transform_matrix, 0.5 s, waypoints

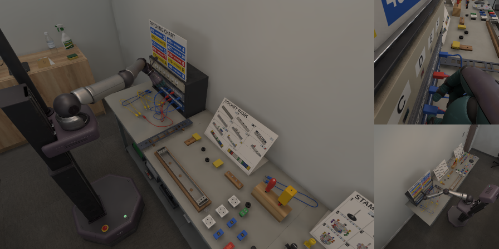R 725 258 960, 55 -5 -83, -8 -100 1, 11, tips 11 29 123, 15 67 126, 6 44 65, -10 42 58, -22 41 52. Base. Camera 105 -923 1842, 41 58 -70, 83 -56 2
matrix: 0.829 -0.079 0.553 0.725 -0.059 -0.997 -0.053 0.258 0.555 0.011 -0.831 0.960; gripper: 0.011; thumb: 0.011 0.029 0.123; index: 0.015 0.067 0.126; middle: 0.006 0.044 0.065; ring: -0.010 0.042 0.058; little: -0.022 0.041 0.052
base: 0.000 0.000 0.000

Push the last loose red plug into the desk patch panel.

matrix: 0.798 0.255 0.546 0.685 0.215 -0.967 0.137 0.237 0.563 0.008 -0.826 0.982; gripper: 0.014; thumb: 0.014 0.027 0.124; index: 0.015 0.068 0.125; middle: 0.006 0.043 0.073; ring: -0.010 0.041 0.063; little: -0.022 0.040 0.057
